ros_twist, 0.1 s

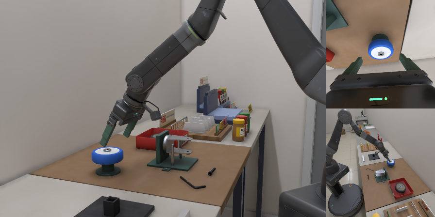R 585 384 118, 41 29 -87, -59 81 0, 110. Base. Camera -367 689 375, 89 -43 -17, -44 -90 -1

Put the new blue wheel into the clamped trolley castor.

twist: {linear: {x: 0.008, y: 0.004, z: -0.012}, angular: {x: 0.00, y: 0.00, z: 0.00}}
gripper: {position: 0.110}
cmd_vel: {linear: {x: 0.000, y: 0.000}, angular: {z: 0.00}}
